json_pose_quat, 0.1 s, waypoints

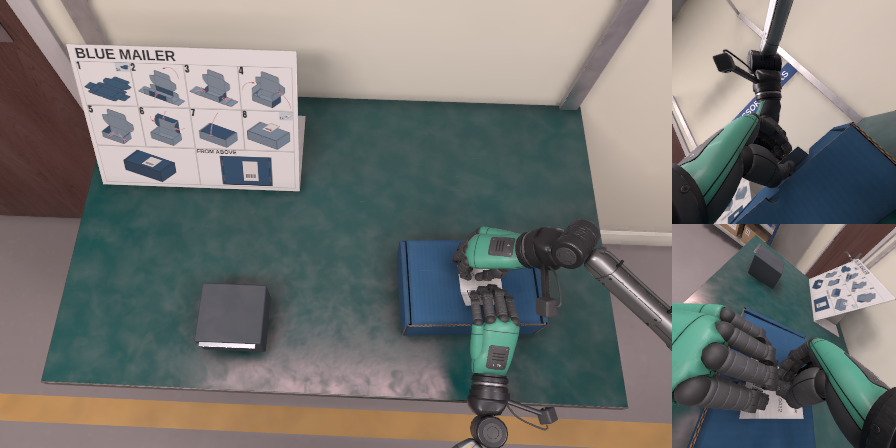R 610 0 873, 0 1 -100, 36 93 1, 5, tips 15 39 123, 21 57 125, 4 59 124, -12 60 122, -27 62 109. L 559 -22 882, 88 -6 -47, -45 19 -87, 14, tips 14 -32 124, 21 -61 125, 4 -62 125, -13 -62 121, -28 -64 109. Base. Camera 297 270 1848, 40 -2 -91, -6 -100 0
{"right": {"position": [0.610, 0.000, 0.873], "rotation": [0.000, -0.183, -0.983, -0.004], "gripper": 0.005, "thumb": [0.015, 0.039, 0.123], "index": [0.021, 0.057, 0.125], "middle": [0.004, 0.059, 0.124], "ring": [-0.012, 0.060, 0.122], "little": [-0.027, 0.062, 0.109]}, "left": {"position": [0.559, -0.022, 0.882], "rotation": [0.379, -0.535, 0.670, -0.348], "gripper": 0.014, "thumb": [0.014, -0.032, 0.124], "index": [0.021, -0.061, 0.125], "middle": [0.004, -0.062, 0.125], "ring": [-0.013, -0.062, 0.121], "little": [-0.028, -0.064, 0.109]}, "base": [0.000, 0.000, 0.000]}

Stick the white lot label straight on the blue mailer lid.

{"right": {"position": [0.610, -0.003, 0.861], "rotation": [0.002, -0.182, -0.983, 0.005], "gripper": 0.016, "thumb": [0.015, 0.031, 0.125], "index": [0.022, 0.063, 0.127], "middle": [0.004, 0.060, 0.126], "ring": [-0.012, 0.061, 0.122]}, "left": {"position": [0.560, -0.021, 0.881], "rotation": [0.378, -0.535, 0.672, -0.345], "gripper": 0.017, "thumb": [0.015, -0.029, 0.124], "little": [-0.027, -0.064, 0.109]}, "base": [0.000, 0.000, -0.001]}
